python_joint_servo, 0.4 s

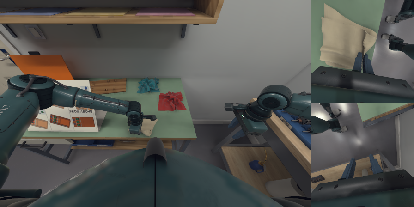R joints 73 85 -86 127 81 -81 -42, 325 -350 152, -1 1 -100, 100 -10 -1, 41. L joints 82 26 -118 103 71 -62 -14, 396 94 19, 5 1 -100, -99 13 -5, 6. Torso joints 470. Base. Head 0 48. Camera 108 0 576, 67 0 -74, 0 -100 0
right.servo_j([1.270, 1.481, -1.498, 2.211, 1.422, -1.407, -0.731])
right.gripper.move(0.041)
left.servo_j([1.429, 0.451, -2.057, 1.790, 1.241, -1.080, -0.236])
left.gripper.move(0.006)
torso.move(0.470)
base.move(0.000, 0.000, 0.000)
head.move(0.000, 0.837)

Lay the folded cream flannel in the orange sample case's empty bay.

left.servo_j([1.464, 0.462, -2.033, 1.815, 1.268, -1.111, -0.233])
left.gripper.move(0.000)
head.move(0.001, 0.837)
